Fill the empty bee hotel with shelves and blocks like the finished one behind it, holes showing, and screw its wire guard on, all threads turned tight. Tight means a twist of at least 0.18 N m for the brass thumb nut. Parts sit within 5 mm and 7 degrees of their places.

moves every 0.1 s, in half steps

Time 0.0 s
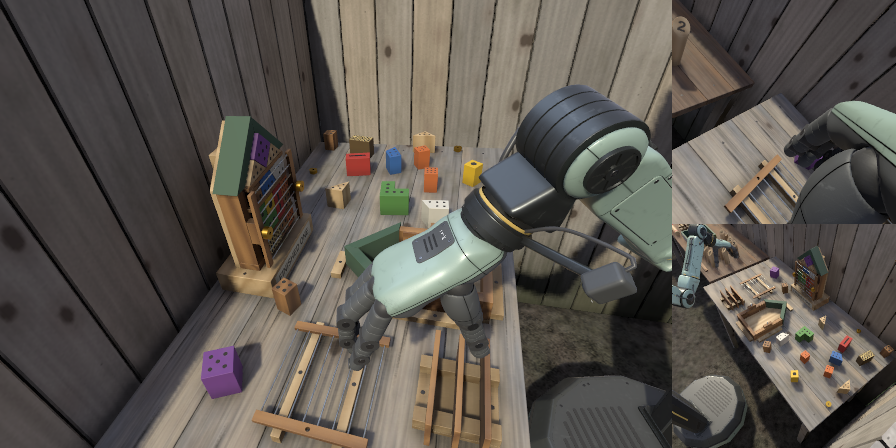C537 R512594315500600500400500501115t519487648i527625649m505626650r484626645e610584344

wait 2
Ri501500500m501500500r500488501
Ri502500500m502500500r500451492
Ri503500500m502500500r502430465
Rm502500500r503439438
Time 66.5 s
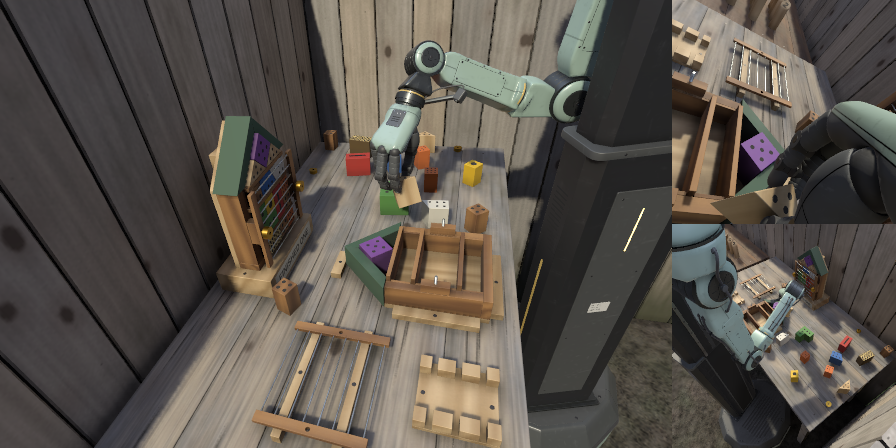C537 R524614441500600500434500425025t520533648i531577650m508577649r487552568e622584467

B500500521
B500500534
R500500497 B500500545
B500500552
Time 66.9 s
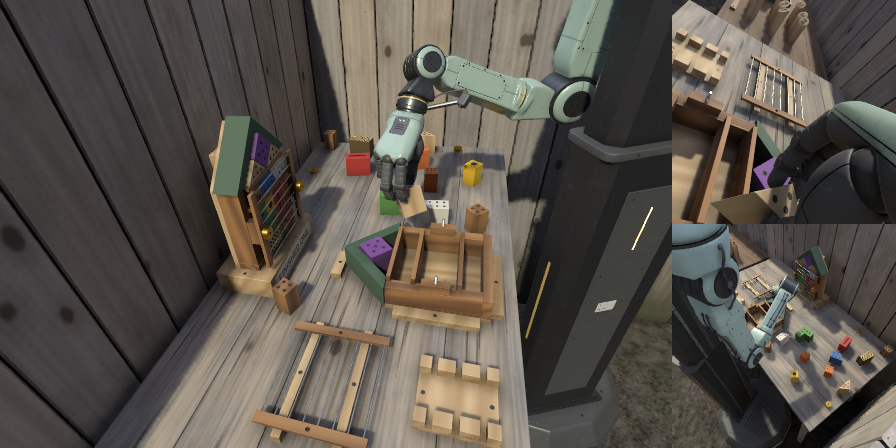C537 R525614431500600500441500419025t520533648i531577650m508577649r487552568e620584466

B500500556
B500500556
B500500553
B500500546
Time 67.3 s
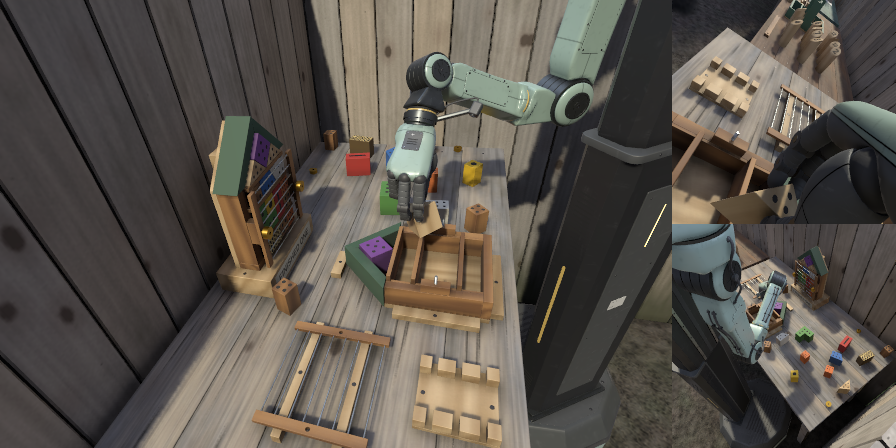C537 R530614410500600500457500410025t520533648i531577650m508577649r487552568e617584463

B500500537
B500500525
B500500511
R500500503
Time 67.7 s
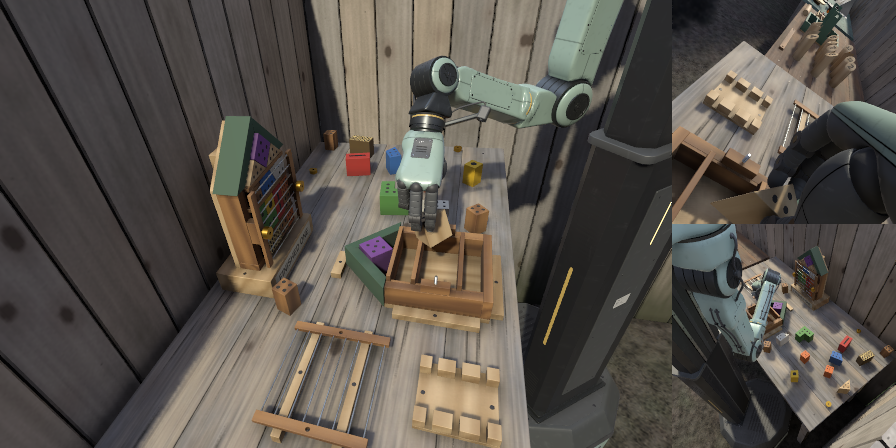C537 R532614404500600500463500407025t520533648i531577650m508577649r487552568e616584462

hold
hold
hold
R496500499502508501500
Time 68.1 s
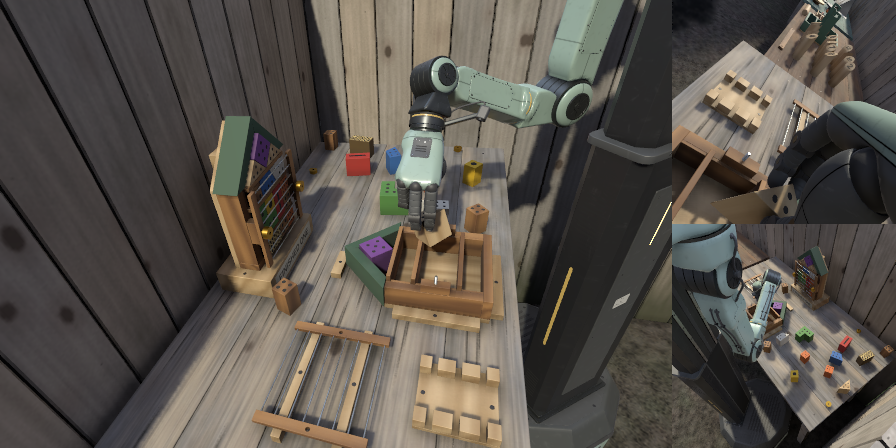C537 R532614405500600500462500408025t520533648i531577650m508577649r487552568e616584462

R491502498500516503500
R487504498502528504500
R481504498504538508500
R475504496506546509500
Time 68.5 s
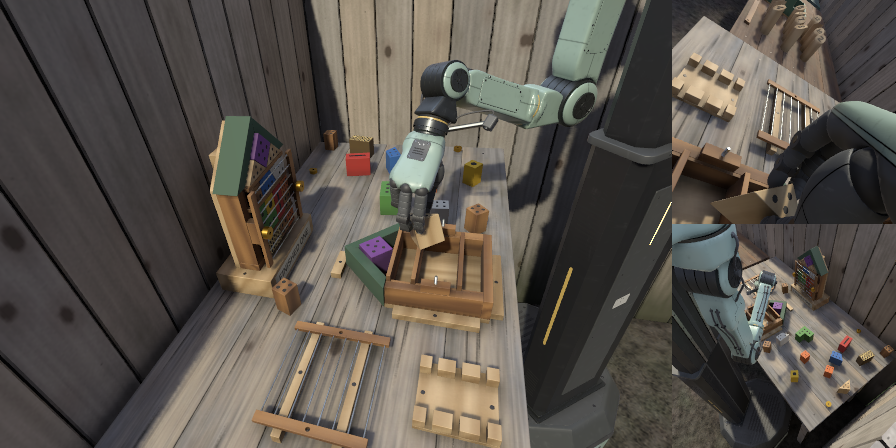C537 R528616404496600503441500419025t520533648i531577650m508577649r487552568e619584463

R474504495508552509500
R471506496508554509500
R469508494508554509500
R469506494510556507500
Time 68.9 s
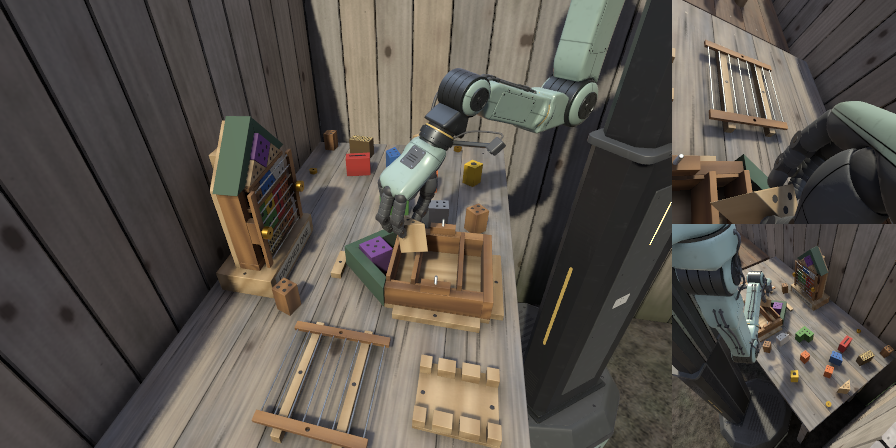C537 R522617404494599511414500450025t520533648i531577650m508577649r487552568e619584462

R469506494511556506500
R468506493512554504500
R468508493512554504500
R468510493513556502500
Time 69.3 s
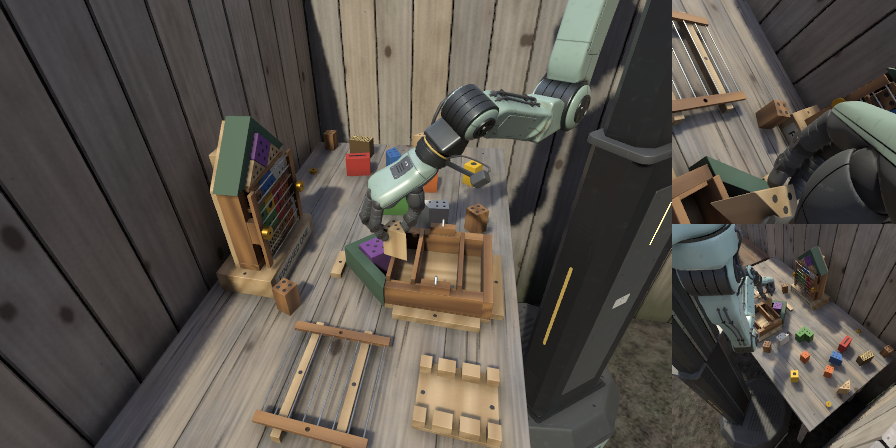C537 R515619403498598522401500489025t520533648i531577650m508577649r487552568e611583453

R468510493513554502500
R469510494512548501500
R475512496508540499500
R484514498506526499500
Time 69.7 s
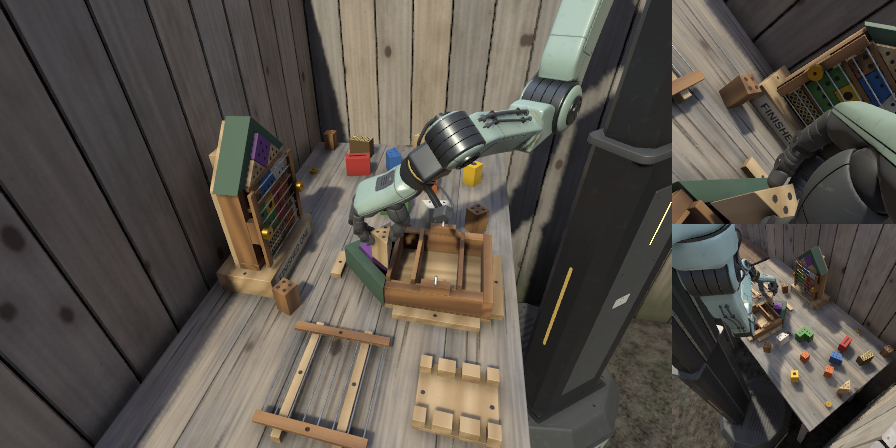C537 R509622402506596528403500524025t520533648i531577650m508577649r487552568e600578442

R492516501504516498500
R497510500
hold
hold
hold
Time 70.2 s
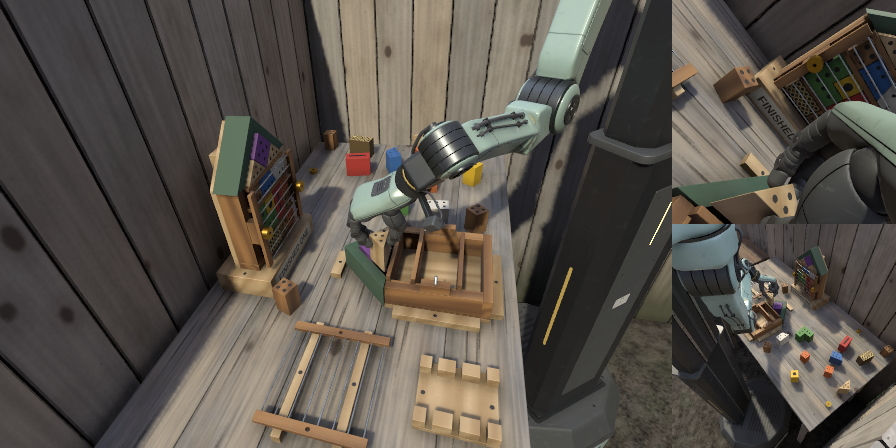C537 R509624402509595529404500528025t520533648i531577650m508577649r487552568e597577439

hold
R500502500
R500504500
R501506498
R503508500
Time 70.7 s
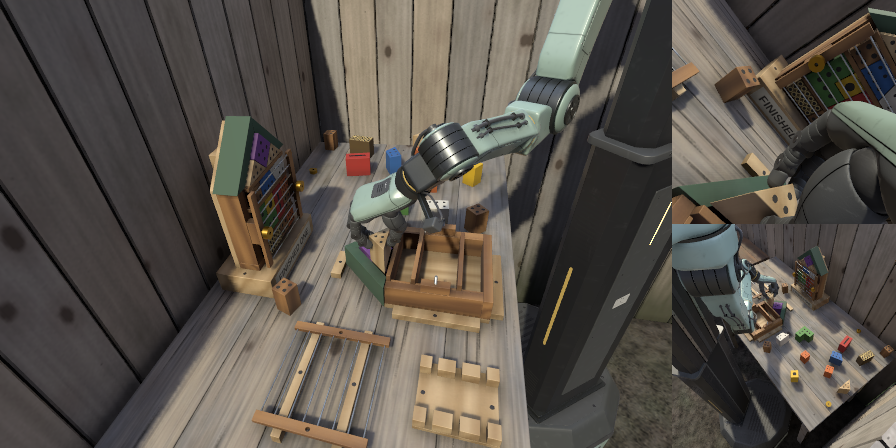C537 R509624402509595529404500528025t520533648i531577650m508577649r487552568e597577439

R505508504
R507504508
R505502506
R502504504
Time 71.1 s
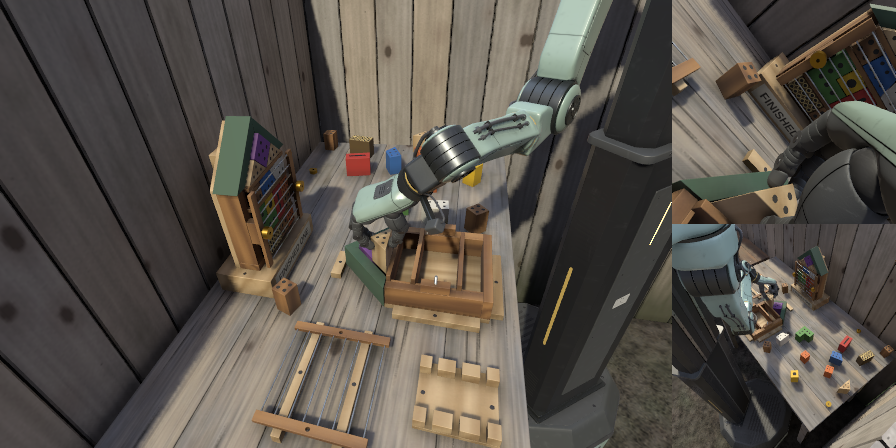C537 R510626403508595529404500528025t520533648i531577650m508577649r487552568e598577440

R502506501
R500510500
R500510500
R500508500
